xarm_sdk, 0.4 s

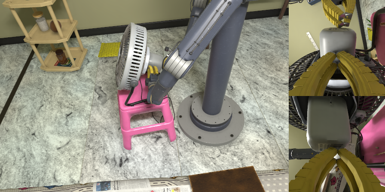R 373 1 614, 73 68 2, 20 -18 -96, 0. L 447 57 665, 5 -100 1, 26 0 -97, 0. Camera 424 1111 1589, 6 -67 -74, -100 2 -10
right.set_servo_cartesian([373.2, 1.1, 614.1, -88.5, -15.4, -47.1])
right.set_gripper_position(0)
left.set_servo_cartesian([447.0, 56.6, 665.1, -89.3, 14.8, -177.0])
left.set_gripper_position(2)

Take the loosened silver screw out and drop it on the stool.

right.set_servo_cartesian([374.2, 1.4, 614.0, -88.6, -15.4, -47.1])
right.set_gripper_position(3)
left.set_servo_cartesian([450.3, 57.6, 668.6, -89.7, 6.3, -176.7])
left.set_gripper_position(0)
